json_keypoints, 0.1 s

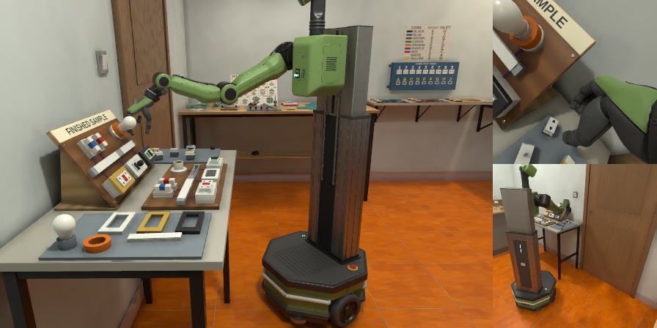R 758 -222 926, 1 1 -100, 99 -16 0, 42, tips 15 18 125, 23 75 125, 6 75 126, -10 40 67. Base. Camera 1082 1213 1200, -47 -83 -28, -87 50 -1
{"arm": {"points": [756.9, -223.1, 1046.1, 727.0, -217.4, 925.9, 788.1, -227.2, 926.2], "thumb": [15.1, 18.4, 124.6], "index": [23.4, 75.1, 125.3], "middle": [6.1, 75.4, 125.6], "ring": [-10.0, 40.1, 66.6]}, "base": [0.0, 0.0, 0.000]}

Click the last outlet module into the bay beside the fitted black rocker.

{"arm": {"points": [764.6, -215.4, 1047.0, 733.9, -212.1, 927.0, 795.5, -219.9, 927.1], "thumb": [15.2, 18.4, 124.6], "index": [23.8, 75.3, 125.3], "middle": [6.0, 75.3, 125.8], "ring": [-9.9, 40.0, 66.7]}, "base": [-0.1, 0.0, 0.000]}
